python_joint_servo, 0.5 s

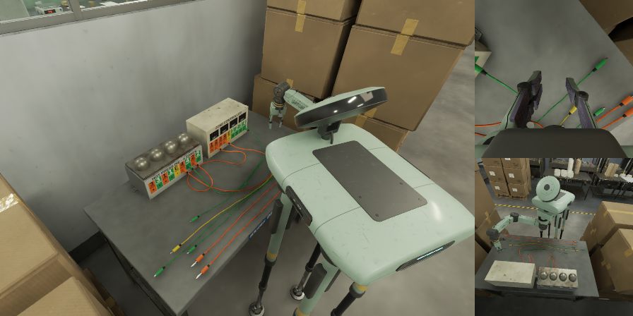R joints 66 101 -77 90 96 -97 45, 761 -190 101, 12 -5 -99, -33 -94 0, 44. Torso joints 583. Base. Camera -331 499 952, 69 -28 -67, -36 -93 3
arm.servo_j([1.145, 1.768, -1.348, 1.569, 1.674, -1.698, 0.792])
arm.gripper.move(0.044)
torso.move(0.583)
base.move(0.000, 0.000, 0.000)

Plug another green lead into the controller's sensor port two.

arm.servo_j([1.224, 1.770, -1.361, 1.517, 1.661, -1.734, 1.024])
